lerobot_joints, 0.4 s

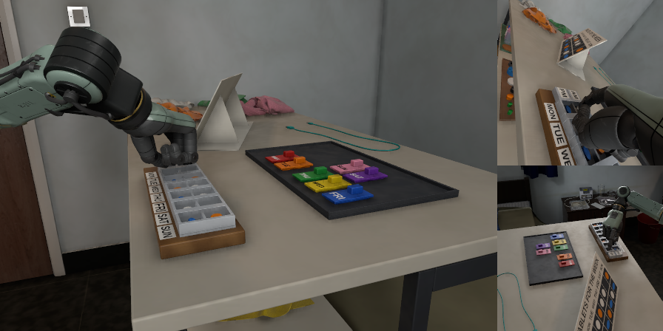R joints 45 1 102 50 -104 -85, 439 -124 26, 12 17 -98, 59 78 21, 0, tips 41 93 113, 37 132 145, 7 49 77, -14 45 71. Torso joints 699. Base. Camera 448 -745 230, 20 94 -29, 98 -22 -3
{"j1.pos": 44.6, "j2.pos": 0.9, "j3.pos": 101.7, "j4.pos": 50.4, "j5.pos": -104.0, "j6.pos": -85.2, "grip.pos": 0, "thumb_x.pos": 41.2, "thumb_y.pos": 93.1, "thumb_z.pos": 113.5, "index_x.pos": 37.2, "index_y.pos": 132.2, "index_z.pos": 144.7, "middle_x.pos": 6.6, "middle_y.pos": 48.7, "middle_z.pos": 77.0, "ring_x.pos": -13.6, "ring_y.pos": 45.4, "ring_z.pos": 71.0, "t1.pos": 699.2, "forward.pos": 0.0, "left.pos": 0.0, "turn_left.pos": 0.0}

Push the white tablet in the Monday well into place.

{"j1.pos": 44.6, "j2.pos": 0.8, "j3.pos": 101.2, "j4.pos": 50.3, "j5.pos": -103.6, "j6.pos": -85.6, "grip.pos": 0, "thumb_x.pos": 41.0, "thumb_y.pos": 93.2, "thumb_z.pos": 113.5, "index_x.pos": 36.4, "index_y.pos": 130.9, "index_z.pos": 145.6, "middle_x.pos": 6.6, "middle_y.pos": 48.7, "middle_z.pos": 76.9, "ring_x.pos": -13.6, "ring_y.pos": 45.0, "ring_z.pos": 71.2, "t1.pos": 699.2, "forward.pos": 0.0, "left.pos": 0.0, "turn_left.pos": 0.0}
